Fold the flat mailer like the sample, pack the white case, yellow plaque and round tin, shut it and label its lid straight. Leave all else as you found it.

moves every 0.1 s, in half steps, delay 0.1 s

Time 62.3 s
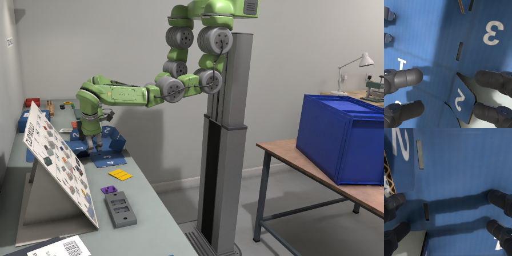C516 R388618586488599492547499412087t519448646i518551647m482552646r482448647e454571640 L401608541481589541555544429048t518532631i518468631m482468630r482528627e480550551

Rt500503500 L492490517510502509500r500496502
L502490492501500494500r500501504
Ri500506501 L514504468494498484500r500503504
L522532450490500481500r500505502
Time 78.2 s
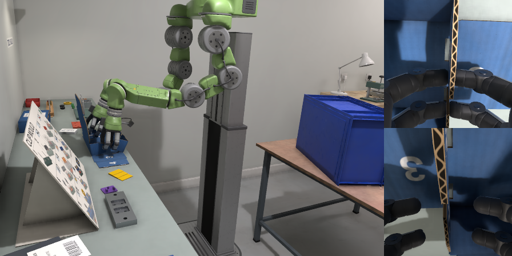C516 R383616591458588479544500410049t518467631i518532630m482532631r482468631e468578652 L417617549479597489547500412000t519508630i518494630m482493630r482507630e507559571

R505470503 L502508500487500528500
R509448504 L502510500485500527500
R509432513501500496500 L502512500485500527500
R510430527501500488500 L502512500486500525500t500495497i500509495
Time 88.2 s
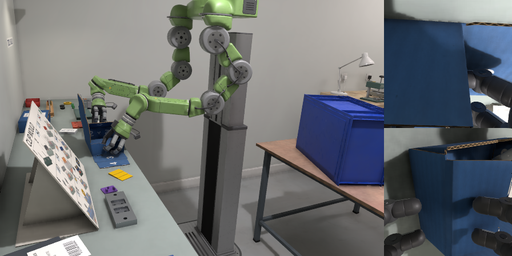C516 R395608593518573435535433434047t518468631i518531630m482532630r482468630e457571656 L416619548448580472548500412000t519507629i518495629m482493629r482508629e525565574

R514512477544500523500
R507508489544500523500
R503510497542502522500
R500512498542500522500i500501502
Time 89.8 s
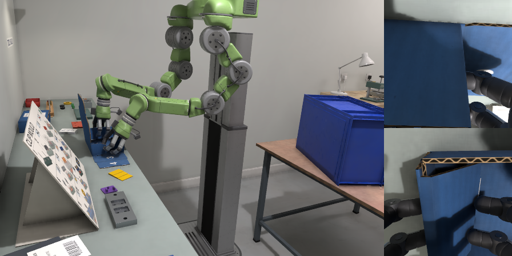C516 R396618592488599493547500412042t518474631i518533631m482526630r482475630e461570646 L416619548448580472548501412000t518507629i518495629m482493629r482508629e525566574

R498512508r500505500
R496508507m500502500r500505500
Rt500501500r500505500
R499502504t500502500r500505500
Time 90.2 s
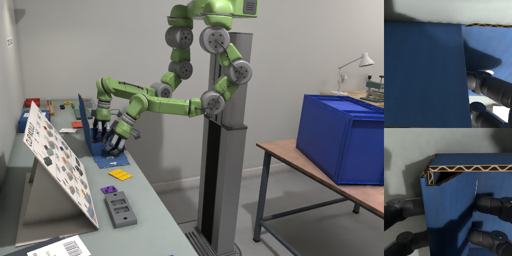C516 R395620593487599493547500412039t518477631i518532631m482528630r482480630e462571646 L416619548448580472548501412000t518507629i518495629m482493629r482508629e525566574

R499502504t500502500r500502500
R499502504t500502500m500499500r500499500
Rt500502500m500499500
R499500504m500499500
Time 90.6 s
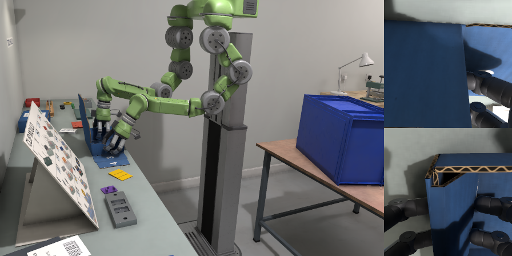C516 R395620594487599493547500412037t518479631i518533631m482529630r482481631e462571647 L416619548448580472548501412000t518507629i518495629m482493629r482508629e525566574

Rm500499500
R499502504t500501500m500499500
R499502504t500501500
R499500504t500501500
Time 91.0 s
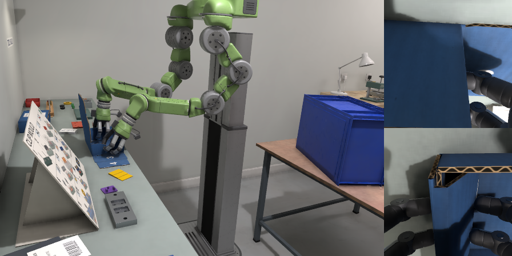C516 R395620594487599493547500412036t518481631i518533632m482529631r482480631e462571647 L416619548448580472548501412000t518507629i518495629m482493629r482508629e525566574

R499500504
Rt500501500m500499500
R499502504t500498500m500499500
Rt500500498i500492498m500492497r500507497
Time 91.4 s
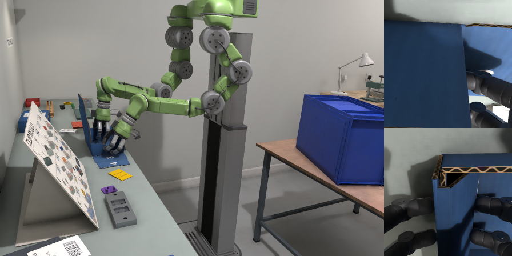C516 R395620595487599493547500412035t518481631i518533632m482529631r482480631e462571647 L416619548448580472548501412000t518507629i518495629m482493629r482508629e525566574

Rt500507495i500482493m500483492r500516491
Rt500513491i500473487m500474486r500523485
Rt500513493i500477488m500477488r500520487
Rt500507497i500483492m500483491r500518489
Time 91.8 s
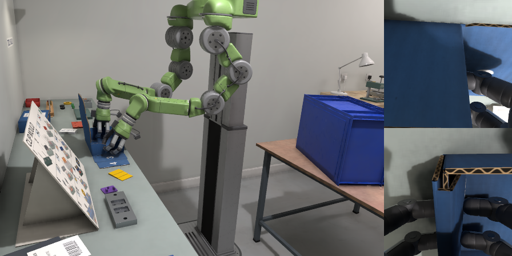C516 R395621595487599494546501411007t518491624i518514624m482513624r482491625e462571647 L416619548448580472548500412000t518507629i518495629m482493629r482508629e525566574

Rt500508498i500488495m500486494r500519490
hold
R501496496m500485492
Ri500487492m500484491r500519487
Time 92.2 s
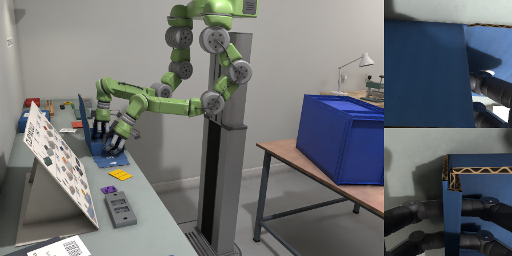C516 R395621596487599494546500411005t518492626i518514626m482513626r482492627e462571647 L416619548448580472548501412000t518507629i518495629m482493629r482508629e525566574

Rm500484490
Rt501507495
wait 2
R503504497t500504498i500493496m500491495r500512493
R503508497t500501500i500499500m500499500r500502500
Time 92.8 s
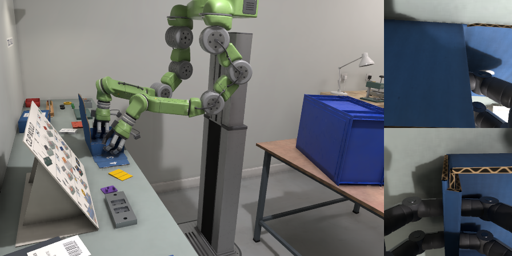C516 R394621596487599494546501411005t519492626i518514626m482513626r482491627e462571647 L416619548448580472548500412000t518507629i518495629m482493629r482508629e525566574

R503504497t499499500i500501500m500501500r500499500
R503500497t500498500i500502500m500502500
R503494497500500498500t500497500i500503500m500503500r500498500 Lt501486490i499522484m499525480r499476484
R501486496t500497500i500503500m500503500r500498500
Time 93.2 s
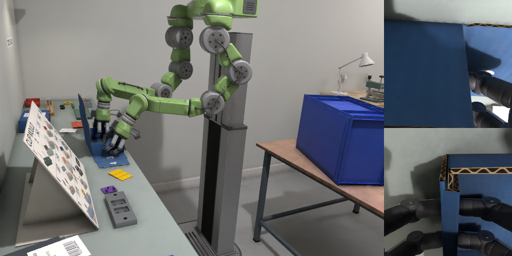C516 R395621595487599494546500411010t519489626i518515626m482515626r482489628e462571647 L416619548448580472548501412000t518507629i518495629m482493629r482508629e525566574

R499464496501500496500t500490502i500507502m500507502r500490501
R499442496504500493500t500488504i500506503m500506503r500488502
R497434495504500491500t500492503i500504503r500489502
R494440499505500489500t500497502m500502502r500495501
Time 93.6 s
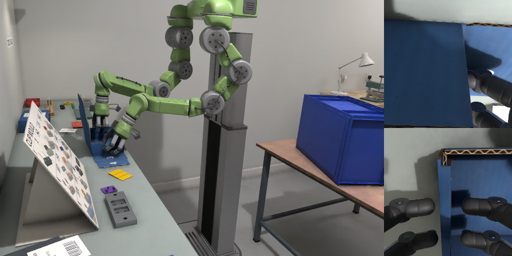C516 R395611594491600495546500411027t519478630i518522629m482521629r482478630e458567644 L416619548448580472548500412000t519507629i518495629m482493629r482508629e525566574

R488462514i500501501r500499501
R485484529503500497500m500501501
R489504528
R491514519r500501500
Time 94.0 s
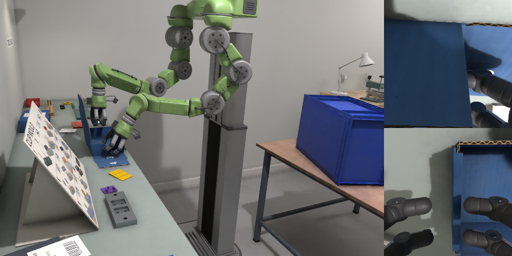C516 R392606598495600497546500411028t519478630i518522630m482522630r482477631e455563644 L416619548448580472548500412000t519507629i518495629m482493629r482508629e525566574

R496522507
R500522502
R502522500i500501501
R501524502i500501503
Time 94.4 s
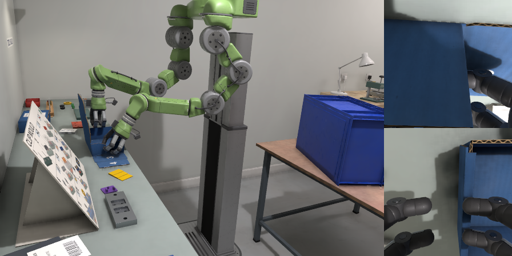C516 R391609599495600497546500411027t519478630i518521628m482522630r482477631e455565644 L416619548448580472548501412000t519507629i518495629m482493629r482508629e525565574

R501524504i500502504
Ri500503506m500502502
Ri500504507m500503503
R501522506i500505507 Li499522483r499476484
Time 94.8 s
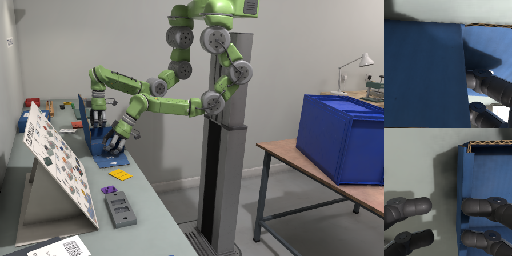C516 R392609598495600496546499411026t519478630i518520627m482521629r482478630e455565644 L416619548447580472548500412000t519507630i518495630m482493629r482508629e525566574

Ri500505508m500504504
Ri500506508
R501520504i500506509m500504504 L501510502
R501508504i500507509 L501506502
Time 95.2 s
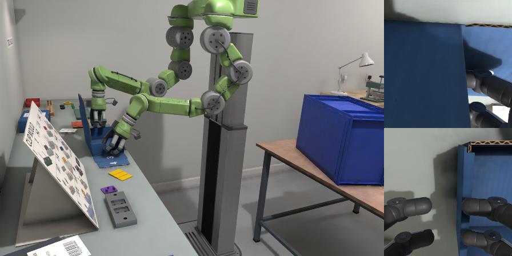C516 R391609599495600496546499411026t519478630i518521628m482521630r482478630e455565644 L416619548447580472548500412000t519507630i518495630m482493629r482508629e525566574

R501496506m500505503 L501502504
R494498517i500508507 L496502516
R490502526m500500499 L489502528
R488504534m500498498 L485502536
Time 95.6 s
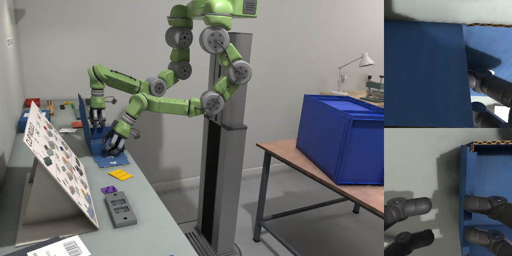C516 R390607601496600497546499411029t519478630i518523633m482525633r482478630e454564645 L415619550448581472548500412000t519508630i518495630m482493629r482508629e524566574

R485504537i500505503m500497498 L482502539
R484504539i500505502 L482502541
R485506537 L482502541
R485506537i500504501 L482502539
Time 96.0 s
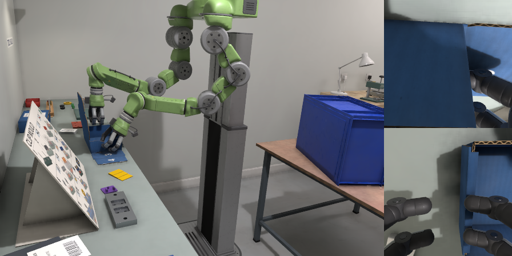C516 R386607609495600497546500411030t519478630i518524633m482523631r482478630e454564648 L411619558448581472548500412000t519508630i518495630m482493629r482508629e521566574

R485504536i500504501 L484502539
R485504536i500504500 L485502537i499522482m499525479r499476484
R486504532i500503500 L486502534
R493504519i500503500 L490502522
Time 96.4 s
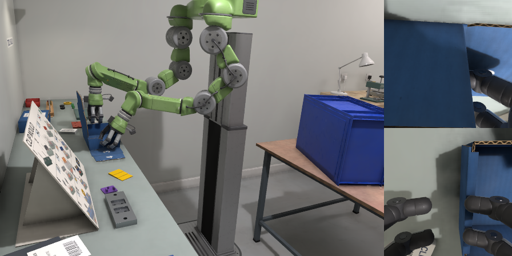C516 R382608616495600497546500411030t519478630i518524632m482523631r482478630e453565650 L407619565448581472548500412000t519508630i518495630m482493629r482508629e517566574

R499502506
Ri500502501
Ri500502501
Lt500489492i499518487m499520485r499481489
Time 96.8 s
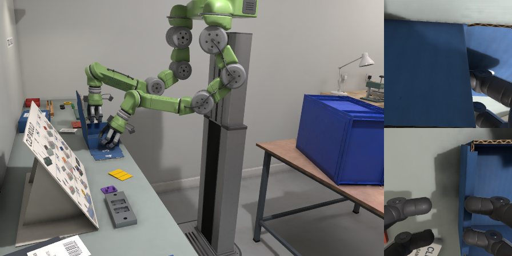C516 R382608617495600497546500411030t519478630i518524631m482523631r482478630e453565650 L407619566448581472548500412000t519508630i518495630m482493629r482508629e516566575

R502508500 Lt500496498i500507496m500508496r500493497
R502516500i500502501 Lt500501500i500500501m500500501r500500501
R502516500500502500500 Lt500501500i500499500m500499500r500501500
R502516500i500502503 L502500500t500501499i500499499m500498500r500502500
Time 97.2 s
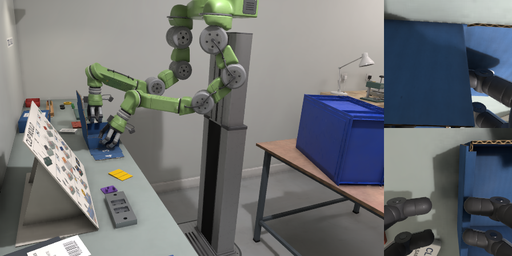C516 R382609616495600497546500411028t519478630i518523628m482522630r482478630e453565650 L407619566448581472547500412000t519510631i518493631m482492630r482509630e516566575

R501516502 L500490500t500502499i500498499m500497500r500502500
Ri500503505m500501501 L500474500t500505500i500493499m500494500r500506500
L508444502502500499500t499512500i500486499m500489500r500511500
Ri500504506m500502502 L517424498505502495500t499515500i500483500m500485500r500516500
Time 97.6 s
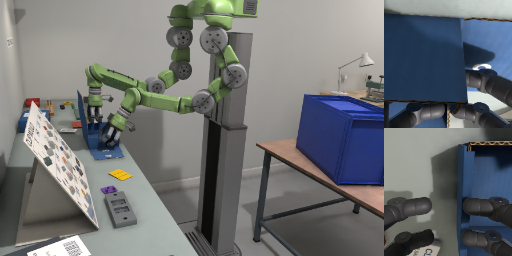C516 R382609616495600496546499411028t519478630i518522628m482522629r482478630e453565650 L408614566449581473547500412013t519516631i518487630m482486630r482514630e516564574

Ri500504507 L523432473516502483500t500517500i500481500m500482500r500518501
L527454447528504470500t500511501i500487501m500486501
Ri500505507m500502502 L527474432536506463500
Ri500505507 L523484429536508463500
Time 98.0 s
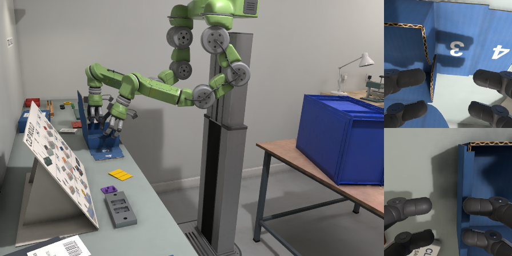C516 R382609616495600496546499411028t519478630i518522629m482522630r482478630e452565650 L414603558463592490545508411047t519532631i518469631m482469631r482531631e512558573

L522488427536506461500m500499500r500501500e427470462
Ri500505507 L521496429536506463500t500500499e425474453
Ri500506507e504516501 L518534443527506472500e456482469
Ri500506508m500503501e504514501 L513572462517504479500e464506469
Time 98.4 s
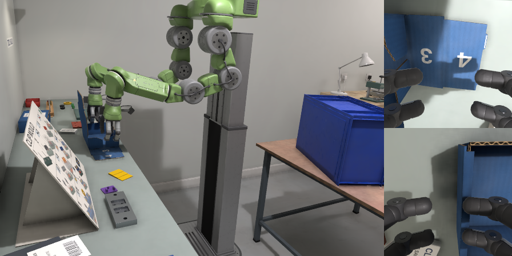C516 R382609616496600496546499411028t519478630i518522629m482522631r482478630e452565650 L420605544486598514544519412048t518532631i518468631m482468631r482532631e499552564

L506588483509500488500
Ri500507508 L499576496
Rm500502501 L500546502
Ri500508508 L499516504
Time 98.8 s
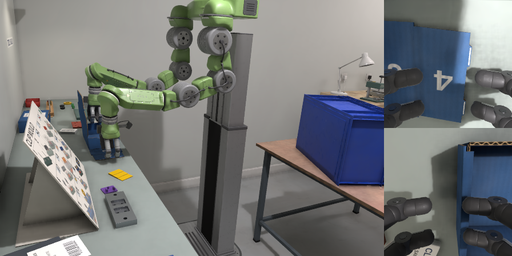C516 R382609616496600497546499411027t519478630i518521629m482523631r482478630e452565650 L421620542491598519545521413048t518532631i518468631m482468631r482532631e496557562

hold
Ri500508508
Ri500509508m500501501
hold
Ri500509509 L496500501
hold
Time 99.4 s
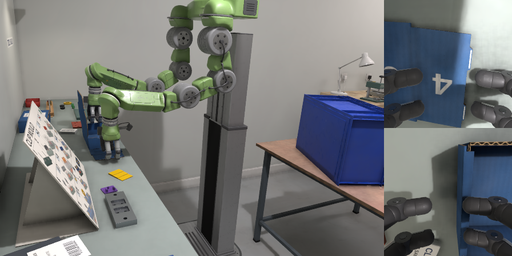C516 R382608616496600497546499411028t519478630i518522630m482523631r482478630e452565650 L421620542491598518545521413048t518532631i518468631m482468631r482532631e496557562

Ri500510508 L496500501
Ri500510508m500500501
Rm500499500 L498500501
Ri500511508
L499504504500502500500
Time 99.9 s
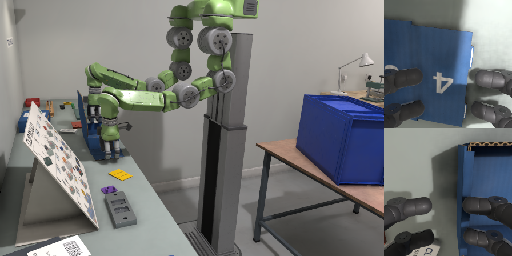C516 R382608616496600497546499411028t519478630i518522630m482523631r482478630e452565650 L420620542491598518545521413048t518532631i518468631m482468631r482532631e496557562

L499512506
L496516507501502502500
Rm500500499 L493510511
Ri500511508 L493502513503500503500
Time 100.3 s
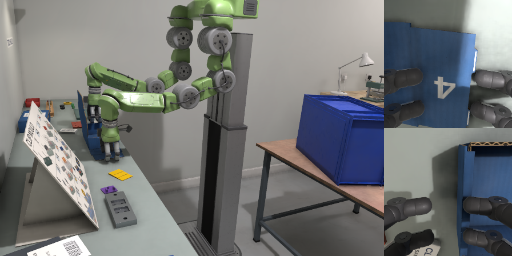C516 R382608616496600497546499411028t519478630i518522630m482523631r482478630e452565650 L420622544490598519544522413048t518532630i518468631m482468631r482532631e496558562

L494502515506500501500
Ri500512509 L495500513506500501500t500498500
L496500509507500504500
L496496507511500505500r500497500
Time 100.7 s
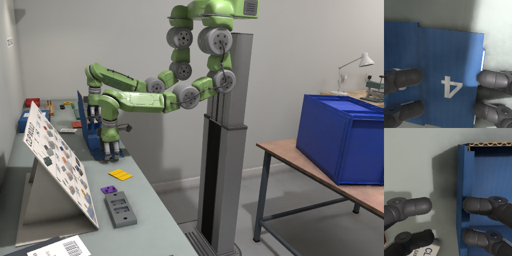C516 R382608616496600497546499411027t519478630i518522630m482523630r482478630e452565650 L419621545488597522543525413051t518535631i518468631m482468631r482534631e496558562

Ri500513509 L496488507513500505500t500495500
L494478509513500507500t500494500r500496500
Ri500514509 L493468511513498507500t500493499r500495499
L492464517515498506500
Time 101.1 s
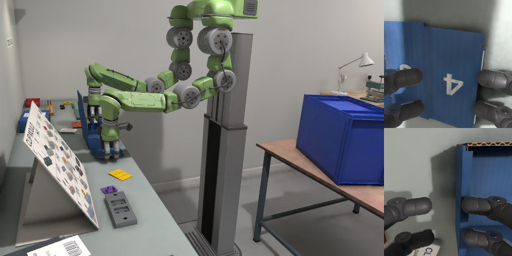C516 R382608616496600497546499411026t519478630i518520630m482523630r482478630e452565650 L419617545484594530542534416050t518535632i518468631m482468631r482534631e497557561

Ri500516509 L490464522515500506500t500493499r500495499
Ri500517509 L488468526515500508500t500494499
L487474528515500508500t500494499r500496499
Ri500518509 L487480530515500508500t500494499
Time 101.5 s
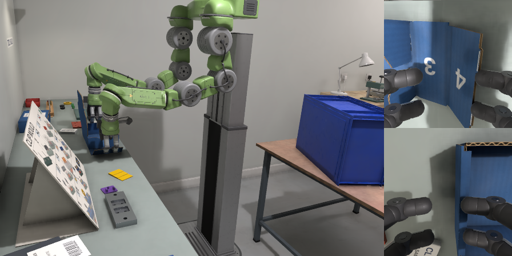C516 R382608616496600497546499411026t519478630i518520630m482523630r482478630e452565650 L417610549480590539540544420047t518531630i518468631m482468631r482530630e497554561

Ri500519509 L487486528515500506500t500496499r500498500
L492488517r500500501
Ri500519509 L504488493497500497500t500500501r500502501
L516500469487500495500t500501502r500503501
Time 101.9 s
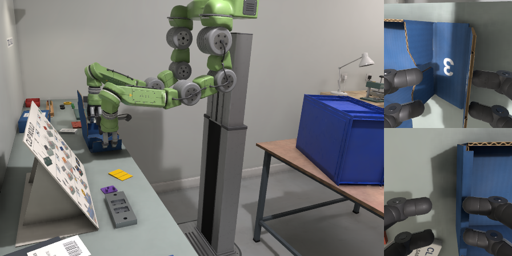C516 R382608617496600497546499411028t519478630i518522630m482523630r482478630e452565650 L416607552479588543539548422044t518528630i518468631m482468631r482529630e497553560

L522532452481500491500t500502501
L521548456483500492500t500502501
L512530476491500496500
Ri500519508 L504508493t500502500
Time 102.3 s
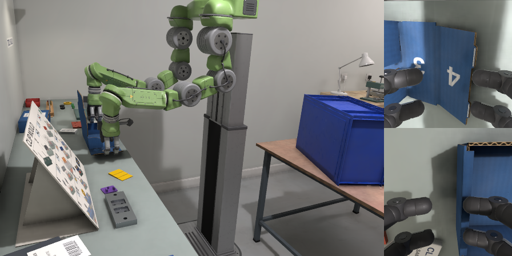C516 R382608617496600497546499411028t519478630i518522630m482523630r482478630e452565650 L420613544483592534541538417046t518531631i518468631m482468631r482532631e497555560

hold
Lt500501499
Ri500519509
hold
L502500499
